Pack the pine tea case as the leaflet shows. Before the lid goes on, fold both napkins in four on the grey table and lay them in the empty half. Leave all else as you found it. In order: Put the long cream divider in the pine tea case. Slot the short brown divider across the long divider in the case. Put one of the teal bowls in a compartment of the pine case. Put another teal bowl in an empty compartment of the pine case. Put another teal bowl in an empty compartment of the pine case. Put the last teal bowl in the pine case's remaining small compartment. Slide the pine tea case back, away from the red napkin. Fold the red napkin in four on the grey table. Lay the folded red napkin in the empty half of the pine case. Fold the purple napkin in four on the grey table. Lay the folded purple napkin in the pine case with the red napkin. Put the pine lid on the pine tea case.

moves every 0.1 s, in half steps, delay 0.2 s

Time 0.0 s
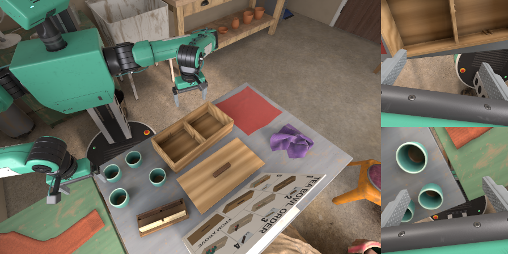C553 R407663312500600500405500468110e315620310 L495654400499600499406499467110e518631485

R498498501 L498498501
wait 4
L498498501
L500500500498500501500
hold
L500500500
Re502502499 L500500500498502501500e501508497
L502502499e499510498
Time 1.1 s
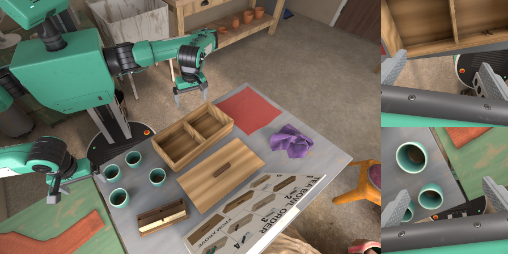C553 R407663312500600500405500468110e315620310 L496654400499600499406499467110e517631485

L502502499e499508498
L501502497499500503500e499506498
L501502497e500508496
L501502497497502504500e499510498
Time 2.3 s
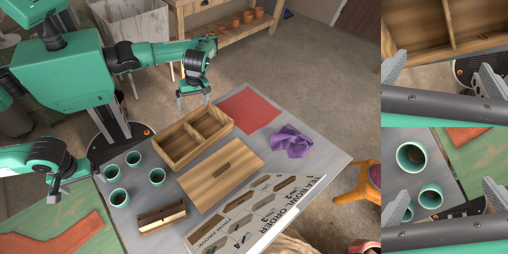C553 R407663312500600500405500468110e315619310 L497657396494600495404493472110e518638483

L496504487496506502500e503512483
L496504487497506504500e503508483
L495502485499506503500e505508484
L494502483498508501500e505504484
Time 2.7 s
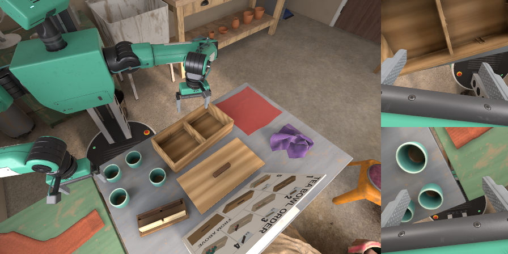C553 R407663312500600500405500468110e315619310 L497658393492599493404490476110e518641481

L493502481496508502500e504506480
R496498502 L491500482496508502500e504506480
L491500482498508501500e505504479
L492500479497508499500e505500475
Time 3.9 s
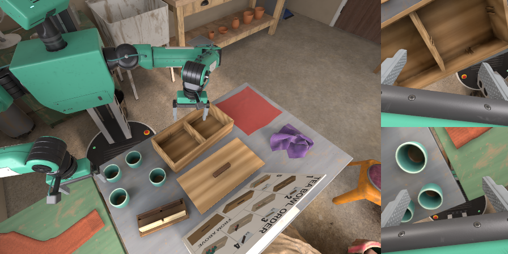C553 R407663312500600500405500468110e315620310 L494659380490599491401489493110e521642468

L494492483498506496500e504492476
L495492485500506496500e505492478
L493492486500506496500e504492476
L494492487500506496500e503490479
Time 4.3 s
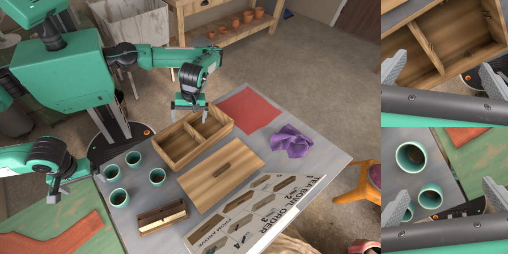C553 R407663312500600500405500468110e315619310 L493658377492599491400492498110e522640464

L495490489498506496500e502490486
L496490488498506496500e502488486
L496492491500506496500e503488487
L496492493500504496500e502492486
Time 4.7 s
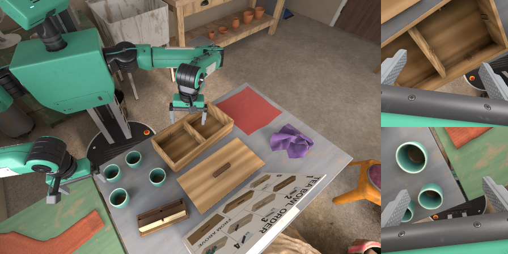C553 R407663312500600500405500468110e315619310 L493656374494599491400495503110e523638460

L496492493500504496500e502492486
L499494494e501492488
L497494495499502498500e501494493
L498494496499502498500e500492491
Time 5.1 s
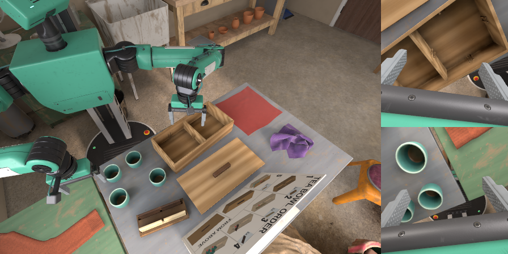C553 R407663312500600500405500468110e315619310 L492656372497600491400498506110e523636458

L497494499e500496491
L497494499501502497500e502496495
L497496499e501498493
hold
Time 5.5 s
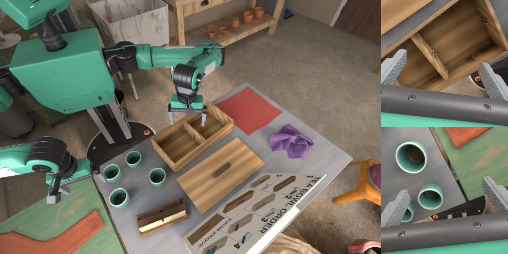C553 R407663312500600500405500468110e315620310 L492655371498600491400499507110e523634457

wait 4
L496496502
L495496503
hold
hold
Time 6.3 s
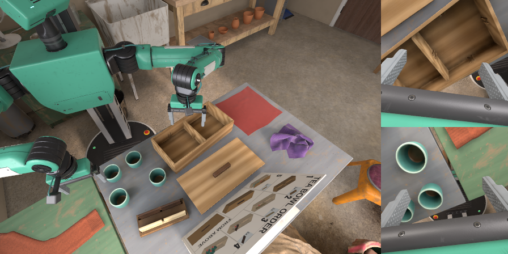C553 R407663312500600500405500468110e315620310 L492655371499600492400499508110e524633456

hold
L494508470496512500492
L489518436494526501482
L485526411494536501500
L483528403492540502489
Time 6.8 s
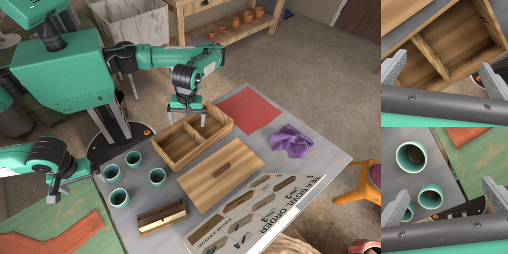C553 R407663312500600500405500468110e315620310 L492655370499600491400499509110e524634455

L482530402492540502500
L482530402490540503490
L484530401491542504500
L484530401491542504490
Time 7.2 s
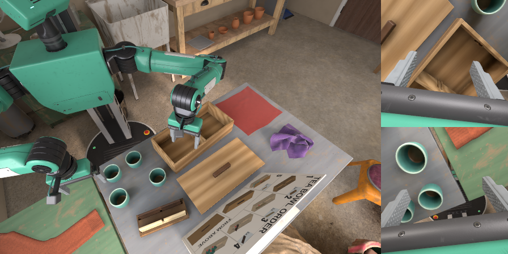C553 R407663312500600500405500468110e315620310 L489661349494599487407499538081e522640438

L482530402491540504500
L482530402491540504489
L481530404494540505500e464510415
L481530402494542505490
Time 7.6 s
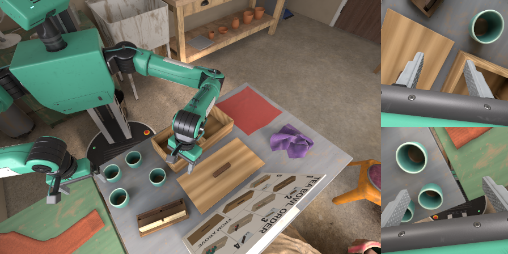C553 R407663312500600500405500468110e315619310 L487668328486598484423499564061e518645421

L482528402492542506500
L482528406493540508492
L484526414495536507500
L486522427496532504500
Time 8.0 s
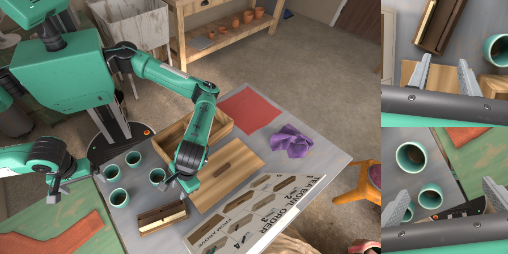C553 R407663312500600500405500468110e315619310 L484675307478596486445500584040e510647404

L490510458496518502500
L496500488
hold
hold
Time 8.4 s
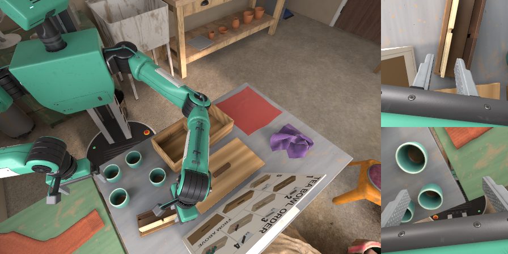C553 R407663311500600500405500468110e315619310 L481680292471595489464500593032e501648390

hold
hold
L497498499
hold
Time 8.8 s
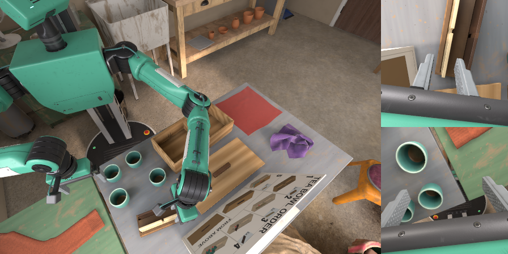C553 R407663312500600500405500468110e315619310 L482679292471595489464500593032e501648390

L500496500
hold
hold
L496498502
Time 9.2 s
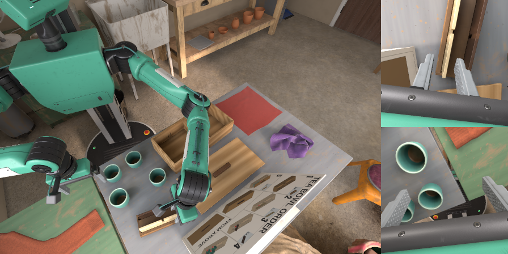C553 R407663312500600500405500468110e315619310 L482679292471595489464500593032e501648389

L492508502500502500500
L483524506
L479534506500502500500
L479534504
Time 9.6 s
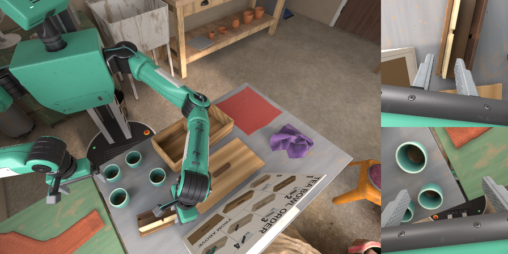C553 R407663312500600500405500468110e315619310 L481681292471595489465500594032e501648389

L482534500
L484532499
L487530500
L488530499
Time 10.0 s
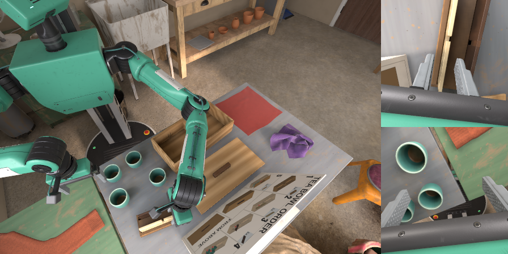C553 R407663312500600500405500468110e315619310 L478689292471595489466500594032e500652390

L493522499
L496510500
L496500502
L496498502500500500484
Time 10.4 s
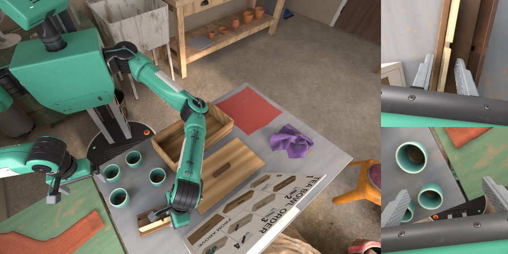C553 R407663312500600500405500468110e315619310 L476694292471595489466500594032e499655390

hold
hold
hold
L498496501500500500484
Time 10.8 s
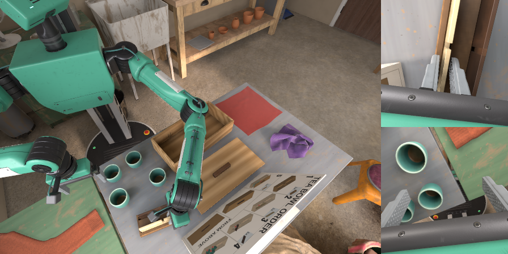C553 R407663312500600500405500468110e315619310 L476695292471595489466500594016e499656390

hold
hold
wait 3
L499466503e501480493
L500434504e504466491
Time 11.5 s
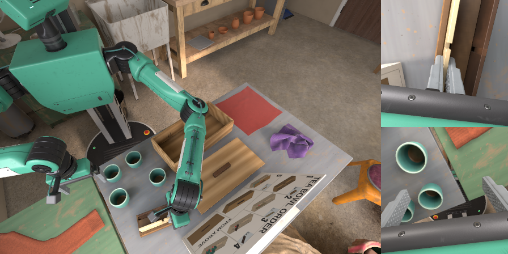C553 R407663312500600500405500468110e315619310 L476694292471595489466500594005e499655390

L500404513e509458496
L502400530
L508418561500496500500
L513452589500490500500
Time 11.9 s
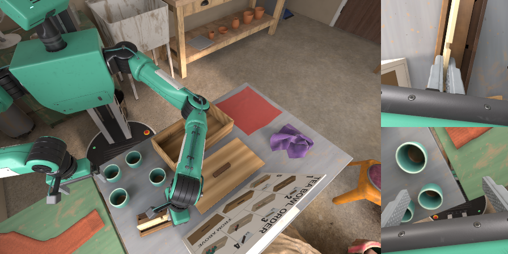C553 R407663312500600500405500468110e315619310 L476684293471595489465500594005e501650390

L517480606500486500500
L518494612502486499500
L517500615503486501500e550500605
L516502613501486502500e544494606
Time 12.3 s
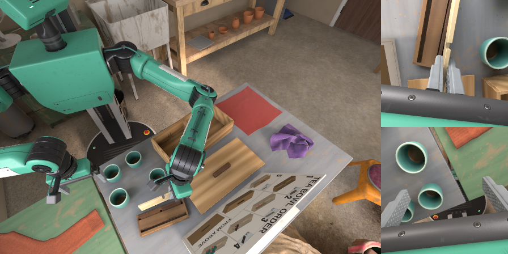C553 R407663312500600500405500468110e315619310 L478672309472595487460501592005e510648404

L517502615501486502500
L515502615500486500500
L516502613502486499500
L516502613502486499500
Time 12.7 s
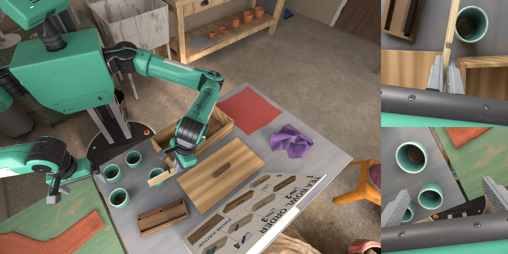C553 R407663312500600500405500468110e315619310 L482672333473595484450501587005e519647427

L516502613501486502500
L516500613501486502500
L516500604500488500500
L512500588502490499500
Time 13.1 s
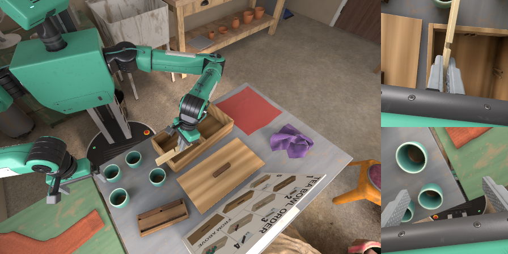C553 R407663312500600500405500468110e315619310 L485673356475595481442501581005e523642454

L505498551
L500498518
L498500501500500500500
hold
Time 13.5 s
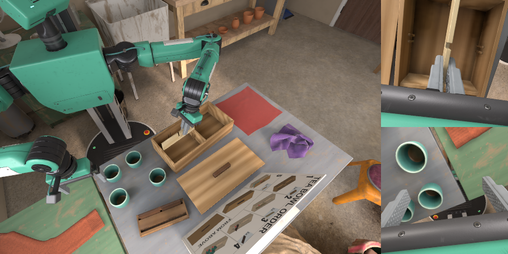C553 R407663312500600500405500468110e315619310 L487673373476595480436500577005e521631475

hold
hold
hold
L496508504492500511500
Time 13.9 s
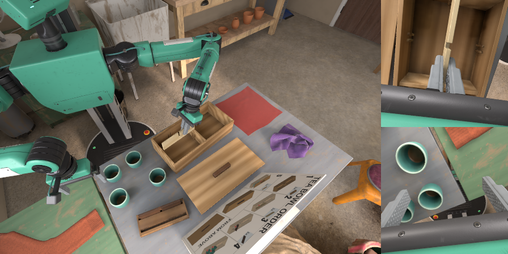C553 R407663312500600500405500468110e315619310 L487673374476595480436500577005e521631475

L494516505485500519500
L496518506483498520500
L498516505487498515500
L503510505
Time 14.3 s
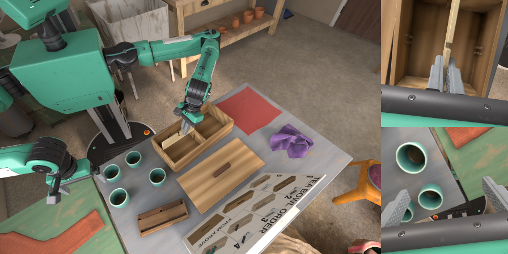C553 R407663312500600500405500468110e315619310 L487675374470592475436500577005e519628480

L505506506500500500500
L503504505504500494500
L499508503510500488500
L496520502513500482500
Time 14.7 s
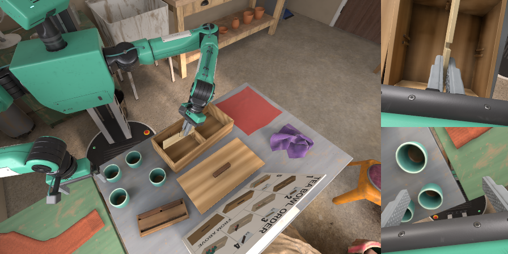C553 R407663312500600500405500468110e315619310 L488678375464589470435500576005e518625484

L496528497515500481500
L497520499511500486500
hold
hold
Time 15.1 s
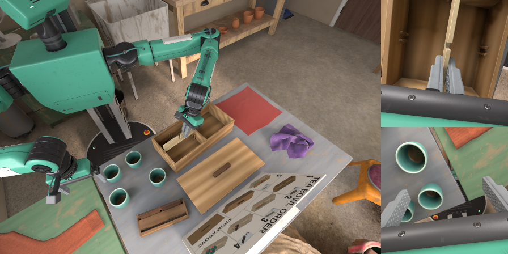C553 R407663312500600500405500468110e315619310 L487682375474594478435500576005e520629479

hold
hold
L498502501
L496506502
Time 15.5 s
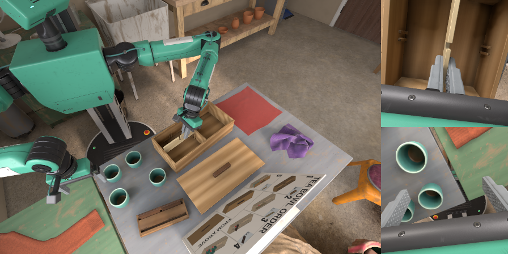C553 R407663312500600500405500468110e315619310 L487683375476595480435500576005e520630477

L495508503498494501500
L495508503498492501500
L498506501500504500500
L501504497502516499500
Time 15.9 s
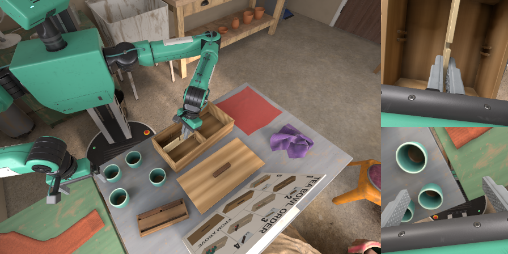C553 R407663312500600500405500468110e315619310 L487685375476595479434500575005e520630478

L500504500500510500500
L496504502500498500500
L497502504500494500500
L496504502
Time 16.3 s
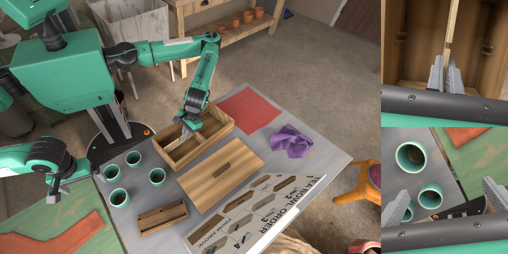C553 R407663312500600500405500468110e315620310 L487686375475595480437500578005e520631477

hold
hold
hold
hold
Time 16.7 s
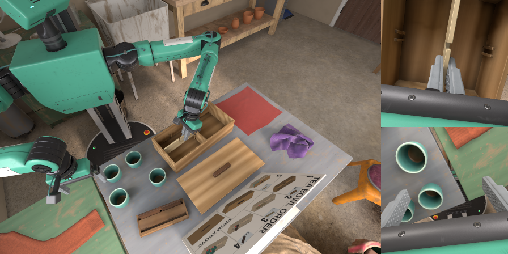C553 R407663312500600500405500468110e315619310 L487687375476595480435500576005e520631477

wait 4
L499512503500500500500
L501528502
L500538500
L500540500
L498526501
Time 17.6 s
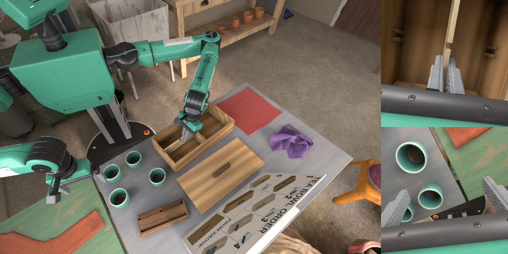C553 R407663312500600500405500468110e315619310 L487690375476595480435500576005e520631477

hold
hold
hold
L496500502500500500510
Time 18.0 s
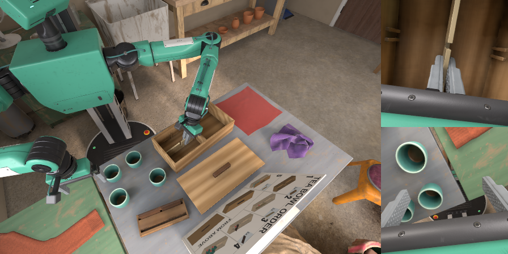C553 R407663312500600500405500468110e315619310 L488695375476595479435500576005e520632477

L496500502500500500525
L498498501
L498488501
L496460502
L496430500
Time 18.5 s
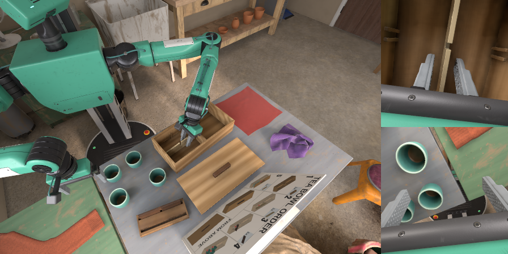C553 R407663312500600500405500468110e315620310 L488696375475595480435500576030e520632477

L496408488500502500500
L493404472500504500500
L488434439500508500500e514544415
L481474409500514500500e512558376
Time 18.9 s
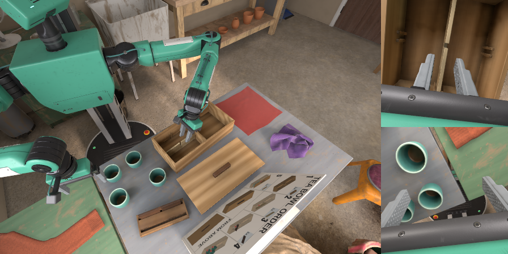C553 R407663312500600500405500468110e315619310 L487683374476595480436500577030e520631476

L479500390500516500500
L477508386500516500500
L476508389500516500500
L476508389499516498500
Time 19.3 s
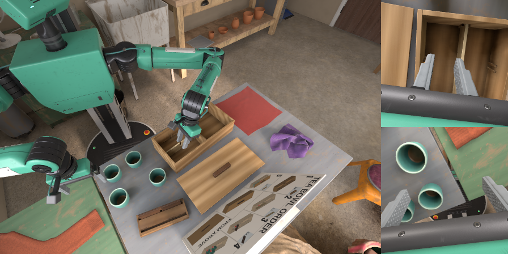C553 R407663312500600500405500468110e315620310 L485675357474595482443500582030e523642455

L476508389499516498500
L477510391499514498500
L478510388499514498500
L479508390499516498500
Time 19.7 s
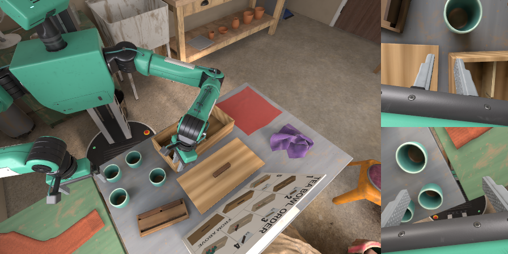C553 R407663312500600500405500468110e315619310 L481677333472595486453499588030e519650428

L480506401500514500500
L483506417499512498500
L489504452497506499500
hold
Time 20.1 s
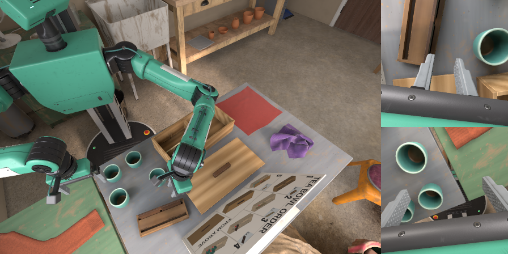C553 R407663312500600500405500468110e315619310 L477679310471595490463499593030e510652404

hold
hold
hold
hold
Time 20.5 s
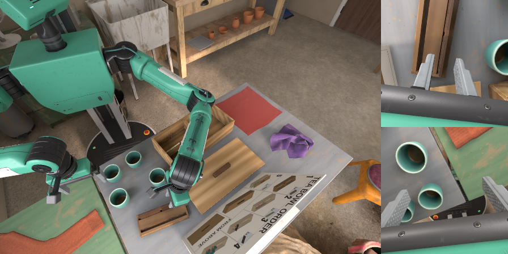C553 R407663312500600500405500468110e315619310 L476680304471595490466500594030e506652399

hold
L500498500
hold
L498498501
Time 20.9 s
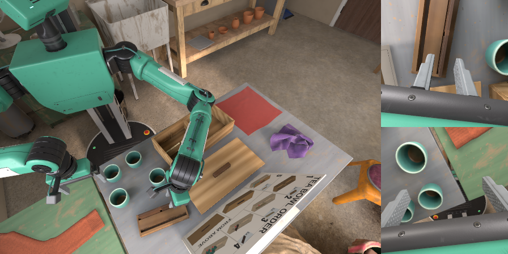C553 R407663312500600500405500468110e315619310 L476680304471595489465500594030e506652399

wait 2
L491520500e496506497
L485540496e494512496
L482548495
L482544495
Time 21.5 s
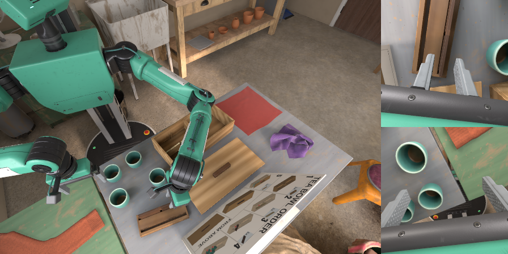C553 R407663312500600500405500468110e315619310 L476681304471595489465500594030e506652399

L483542497
L486536498
L491522500
hold
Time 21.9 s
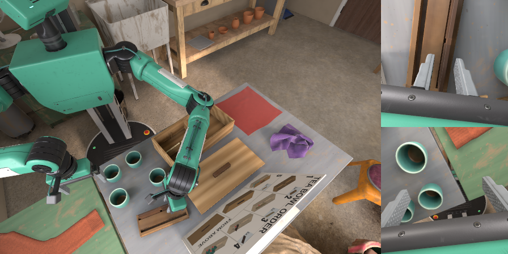C553 R407663312500600500405500468110e315619310 L473691302471595489465500594030e505656399

hold
L498498501500500500486
L498498501
hold
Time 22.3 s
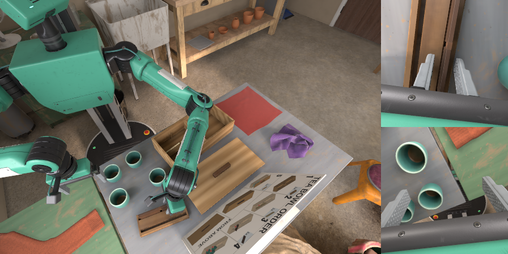C553 R407663312500600500405500468110e315619310 L472694302471595489465500594030e505657399

hold
L499496503499500498484
hold
hold
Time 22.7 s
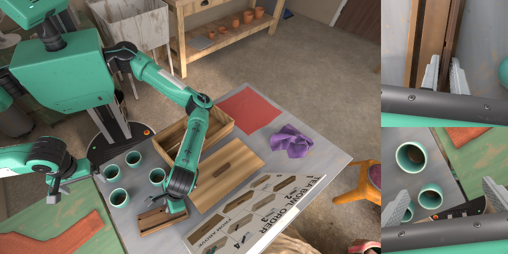C553 R407663312500600500405500468110e315619310 L472695302471595489465500594016e504657399

L498498501
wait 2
L498470501
L499440503
L500412509
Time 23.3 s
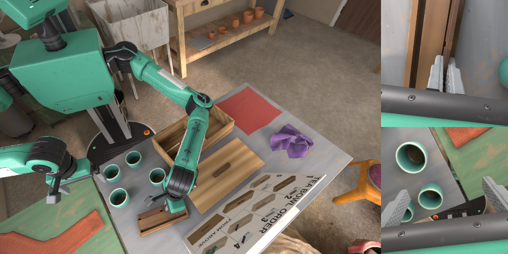C553 R407663312500600500405500468110e315619310 L472694302471595489465500594005e505657399

L502406521500504500500
L509418545500518500500
L514442573501534502500
L519470593501550502500e533488553
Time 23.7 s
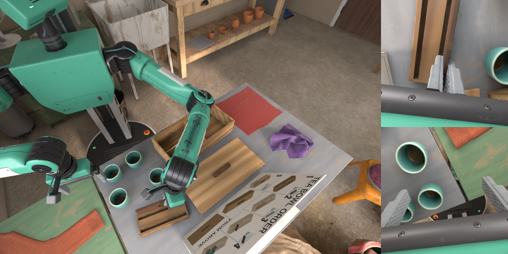C553 R407663312500600500405500468110e315619310 L472679304471595489466501594005e506652398

L523490605500560500500e535490561
L524500607502564499500e536476563
L524502607503564501500e533478566
L527500607501562502500e531476572
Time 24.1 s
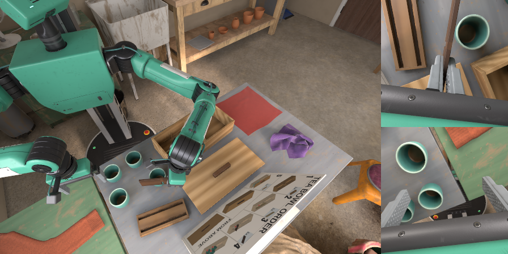C553 R407663312500600500405500468110e315619310 L476672322469595499498501600005e513648409

L527502607500562500500e528470571
L527500607500562500500
L526500606502562499500e519478571
L525500595503556501500e515472562
